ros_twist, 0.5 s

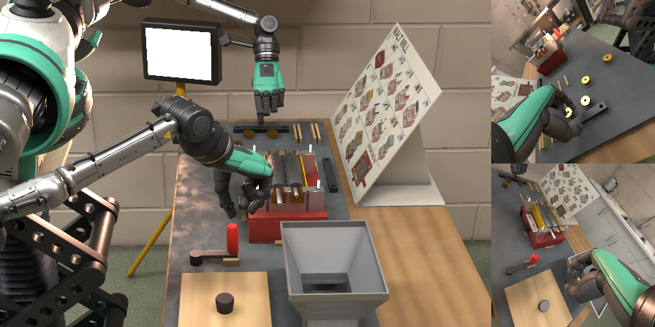R 414 -270 203, 0 0 -100, 82 57 0, 18, tips 15 31 124, 23 63 125, 6 64 125, -10 40 66, -21 39 60. L 485 379 51, 0 0 -100, 1 100 0, 18, tips 15 -24 124, 16 -70 125, 6 -43 74, -10 -40 66, -21 -39 60. Base. Camera 385 -1299 858, 3 87 -49, 100 -4 0

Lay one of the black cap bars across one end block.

right_twist: {linear: {x: 0.000, y: 0.000, z: 0.000}, angular: {x: 0.00, y: 0.00, z: 0.00}}
right_gripper: {position: 0.018}
right_thumb: {thumb_x: 0.000, thumb_y: 0.000, thumb_z: 0.000}
right_index: {index_x: 0.000, index_y: 0.000, index_z: 0.000}
right_middle: {middle_x: 0.000, middle_y: 0.000, middle_z: 0.000}
right_ring: {ring_x: 0.000, ring_y: 0.000, ring_z: 0.000}
right_little: {little_x: 0.000, little_y: 0.000, little_z: 0.000}
left_twist: {linear: {x: 0.001, y: 0.002, z: -0.048}, angular: {x: 0.01, y: 0.00, z: 0.00}}
left_gripper: {position: 0.017}
left_thumb: {thumb_x: 0.000, thumb_y: 0.000, thumb_z: 0.000}
left_index: {index_x: 0.000, index_y: 0.000, index_z: 0.000}
left_middle: {middle_x: 0.000, middle_y: 0.000, middle_z: 0.000}
left_ring: {ring_x: 0.000, ring_y: 0.000, ring_z: 0.000}
left_little: {little_x: 0.000, little_y: 0.000, little_z: 0.000}
cmd_vel: {linear: {x: 0.000, y: 0.000}, angular: {z: 0.000}}
